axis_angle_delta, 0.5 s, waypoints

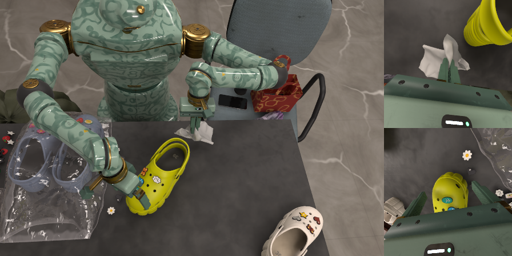R 734 11 853, 21 26 -94, -60 -73 -33, 110. L 506 219 823, 35 -1 -94, -3 -100 0, 3. Camera 987 73 1698, -48 14 -87, 8 99 11

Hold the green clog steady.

right position: 0.3 1.8 -4.0; rotation: 0.30 -0.93 0.18 0.8
left position: 2.8 -2.3 12.0; rotation: -0.10 -0.29 -0.95 15.0; gripper: 0.5
